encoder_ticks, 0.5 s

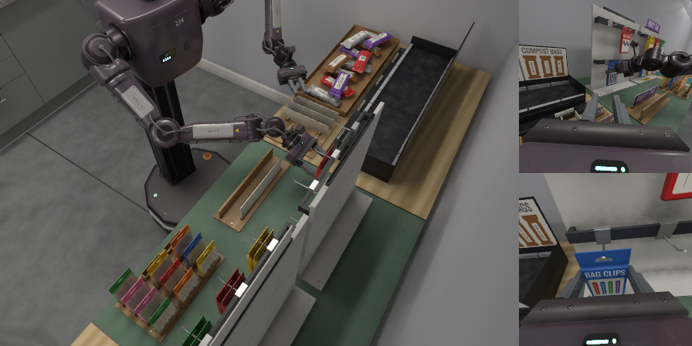R joints 48 -1 -68 61 17 -46 -132, 714 114 153, 89 17 -42, 18 -98 0, 76. L joints -18 95 -51 114 58 18 -110, 434 326 178, 87 -50 -6, -50 -87 0, 26. Torso joints 757. Base. Camera 1084 -567 1153, -41 42 -81, 72 69 0
2599,2035,1273,2746,2241,1528,549,76,1841,3125,1469,3347,2713,2247,791,26,757,0,0,2048

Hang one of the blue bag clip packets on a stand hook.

2641,1962,1291,2575,2203,1613,581,73,1841,3126,1469,3347,2714,2247,791,26,758,0,0,2048
